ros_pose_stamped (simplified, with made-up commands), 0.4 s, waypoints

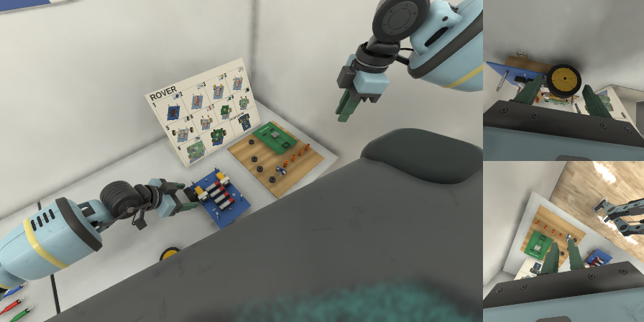R 355 -438 1066, 0 0 -100, -84 55 0, 19. L 462 4 812, 14 -62 -77, 98 22 0, 78. Base. Camera 143 -34 1371, 52 -27 -81, -46 -89 0
right_pose: {position: {x: 0.3546, y: -0.4382, z: 1.0664}, orientation: {x: -0.476, y: 0.879, z: -0.001, w: 0.000}}
right_gripper: {position: 0.0185}
left_pose: {position: {x: 0.4622, y: 0.0040, z: 0.8115}, orientation: {x: 0.589, y: 0.733, z: -0.212, w: 0.266}}
left_gripper: {position: 0.0778}
base: {forward: 0.0000, left: 0.0000, turn_left: 0.000}

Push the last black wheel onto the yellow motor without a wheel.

right_pose: {position: {x: 0.3545, y: -0.4381, z: 1.0664}, orientation: {x: -0.476, y: 0.879, z: -0.001, w: 0.000}}
left_pose: {position: {x: 0.4512, y: 0.0544, z: 0.8714}, orientation: {x: 0.652, y: 0.704, z: -0.188, w: 0.208}}
base: {forward: 0.0001, left: -0.0002, turn_left: 0.000}
